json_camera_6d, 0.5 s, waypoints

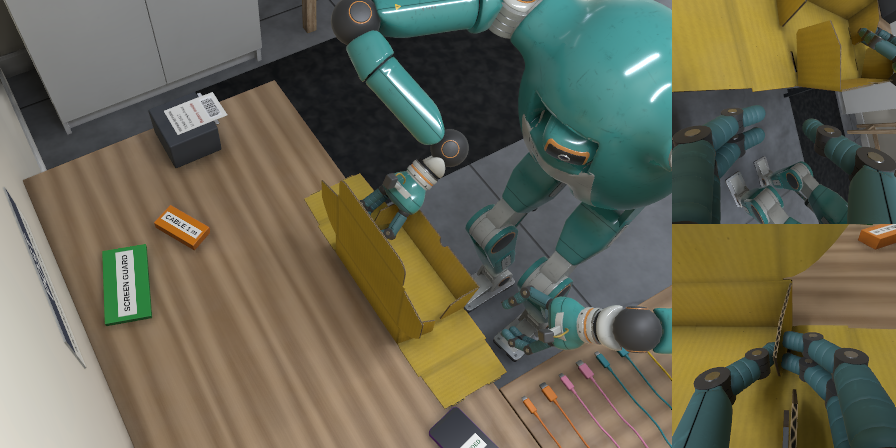R 54 18 1371, -69 69 19, -57 -69 45, 0, tips 0 -10 145, 12 5 144, -12 3 146. L 320 173 1269, -65 3 76, -13 -99 -7, 34, tips 0 26 145, 12 -25 147, -12 -25 147. Base. Camera 1199, 2 -54 -84
{"right": {"position": [0.054, 0.018, 1.371], "rotation": [-0.444, -0.201, -0.873, -0.567, -0.692, 0.447], "gripper": 0.000, "thumb": [0.000, -0.010, 0.145], "index": [0.012, 0.005, 0.144], "middle": [-0.012, 0.003, 0.146]}, "left": {"position": [0.320, 0.173, 1.269], "rotation": [-0.750, 0.141, -0.647, -0.127, -0.990, -0.069], "gripper": 0.034, "thumb": [0.000, 0.026, 0.145], "index": [0.012, -0.025, 0.147], "middle": [-0.012, -0.025, 0.147]}, "base": [0.000, 0.000, 0.000]}

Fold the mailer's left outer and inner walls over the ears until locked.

{"right": {"position": [0.052, 0.020, 1.376], "rotation": [-0.478, -0.168, -0.862, -0.560, -0.698, 0.446], "gripper": 0.000, "thumb": [0.000, 0.017, 0.129], "index": [0.012, -0.014, 0.135], "middle": [-0.012, -0.016, 0.135]}, "left": {"position": [0.301, 0.106, 1.294], "rotation": [-0.750, 0.141, -0.646, -0.127, -0.989, -0.069], "gripper": 0.034, "thumb": [0.000, 0.026, 0.145], "index": [0.012, -0.025, 0.147], "middle": [-0.012, -0.026, 0.147]}, "base": [-0.001, 0.000, 0.000]}
